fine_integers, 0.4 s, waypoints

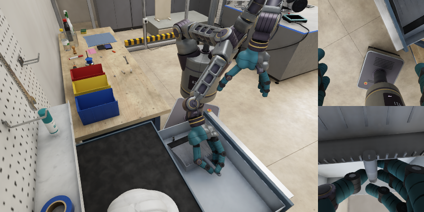R 914 238 870, 49 54 -68, -70 72 6, 16, tips 0 -20 231, 37 10 233, 0 24 234, -37 -2 229. L 538 291 1136, 0 0 -100, 29 -96 0, 202, tips 0 120 232, 37 -117 234, 0 -117 234, -37 -117 234. Camera 1485 150 1741, -70 -26 -66, -35 94 0
91438,23800,87012,-8617,22039,4517,1562,0,-1986,23091,3685,1039,23322,0,2406,23419,-3685,-157,22870,53848,29052,113599,-31080,-4568,50,20170,0,11956,23180,3685,-11689,23448,0,-11690,23448,-3685,-11690,23448

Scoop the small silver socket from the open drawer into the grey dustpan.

90515,22646,86914,-8647,22142,4575,50,0,-69,22248,3685,278,22990,0,7,22420,-3685,-144,22882,53856,29054,113602,-31073,-4568,26,20170,0,11958,23179,3685,-11692,23447,0,-11692,23447,-3685,-11692,23447
